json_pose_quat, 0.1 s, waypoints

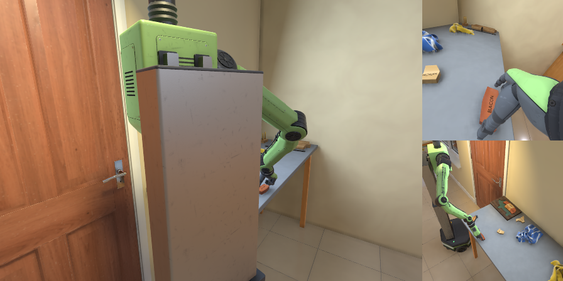R 243 -632 909, 35 2 -94, 5 -100 0, 72, tips 15 -13 123, 16 105 123, 6 44 74, -10 41 66. Base. Camera -449 249 1420, 77 -59 -23, -61 -79 -2
{"arm": {"position": [0.243, -0.632, 0.909], "rotation": [0.004, -0.983, -0.024, -0.179], "gripper": 0.072, "thumb": [0.015, -0.013, 0.123], "index": [0.016, 0.105, 0.123], "middle": [0.006, 0.044, 0.074], "ring": [-0.010, 0.041, 0.066]}, "base": [0.000, 0.000, 0.000]}

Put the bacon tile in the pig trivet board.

{"arm": {"position": [0.244, -0.633, 0.901], "rotation": [0.002, -0.983, -0.024, -0.181], "thumb": [0.015, -0.012, 0.122]}, "base": [0.000, 0.000, 0.001]}
